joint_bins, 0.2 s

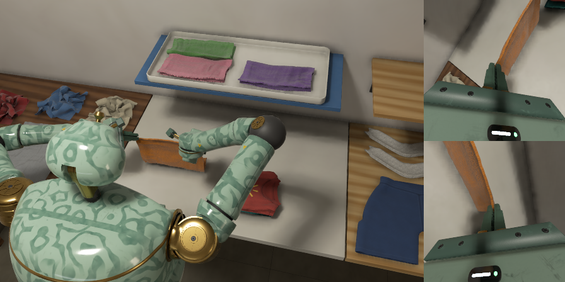R joints 123 26 -131 119 -148 58 14, 527 -93 173, 61 16 -77, 79 -12 60, 3. L joints 86 56 -91 125 59 -55 21, 519 138 184, 61 -43 -67, -79 -33 -51, 2. Torso joints 316. Base. Camera -328 -411 1217, 64 19 -74, 24 -97 -4

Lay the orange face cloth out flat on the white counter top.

124 128 126 133 128 128 130 1 123 130 125 132 128 130 126 0 128 128 128 128
